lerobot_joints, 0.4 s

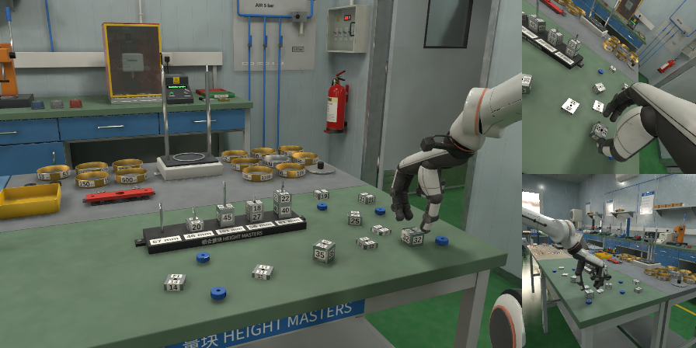R joints 29 -20 130 13 46 -52, 470 -135 842, 0 0 -100, 100 -5 0, 50, tips 21 30 176, 34 102 178, 9 102 178, -14 58 93, -30 56 84. Torso joints 267. Base. Camera -243 532 1219, 89 -36 -29, -38 -93 1
{"j1.pos": 28.5, "j2.pos": -20.3, "j3.pos": 129.7, "j4.pos": 12.6, "j5.pos": 45.5, "j6.pos": -52.2, "grip.pos": 37, "thumb_x.pos": 21.0, "thumb_y.pos": 30.5, "thumb_z.pos": 176.4, "index_x.pos": 33.7, "index_y.pos": 102.0, "index_z.pos": 178.0, "middle_x.pos": 9.1, "middle_y.pos": 102.2, "middle_z.pos": 178.2, "ring_x.pos": -13.7, "ring_y.pos": 57.5, "ring_z.pos": 93.5, "little_x.pos": -30.2, "little_y.pos": 55.5, "little_z.pos": 84.5, "t1.pos": 266.7, "forward.pos": 0.0, "left.pos": 0.0, "turn_left.pos": 0.0}

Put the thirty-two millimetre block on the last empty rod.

{"j1.pos": 28.5, "j2.pos": -20.2, "j3.pos": 130.0, "j4.pos": 13.0, "j5.pos": 45.0, "j6.pos": -52.2, "grip.pos": 37, "thumb_x.pos": 21.1, "thumb_y.pos": 30.3, "thumb_z.pos": 176.4, "index_x.pos": 33.7, "index_y.pos": 102.0, "index_z.pos": 177.9, "middle_x.pos": 9.1, "middle_y.pos": 102.2, "middle_z.pos": 178.1, "ring_x.pos": -13.7, "ring_y.pos": 57.5, "ring_z.pos": 93.1, "little_x.pos": -30.0, "little_y.pos": 55.3, "little_z.pos": 84.3, "t1.pos": 266.7, "forward.pos": 0.0, "left.pos": 0.0, "turn_left.pos": 0.0}
